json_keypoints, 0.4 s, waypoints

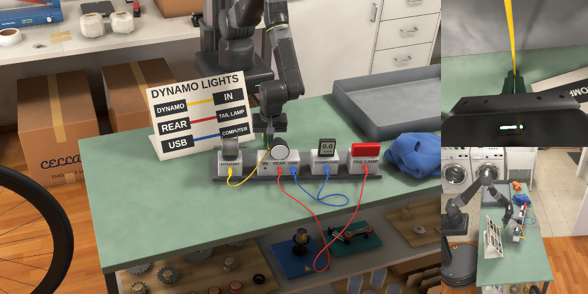R 542 -60 18, -19 6 -98, -30 -95 0, 4. Base. Camera 1861 -657 1041, -77 25 -59, 32 95 -1
{"arm": {"points": [565.0, -66.8, 135.6, 545.2, -48.5, 18.1, 538.2, -71.0, 18.1]}, "base": [0.0, 0.0, 0.000]}

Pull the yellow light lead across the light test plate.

{"arm": {"points": [579.0, -51.7, 135.3, 562.3, -22.9, 17.8, 548.7, -66.3, 17.9]}, "base": [-0.2, 0.1, 0.000]}
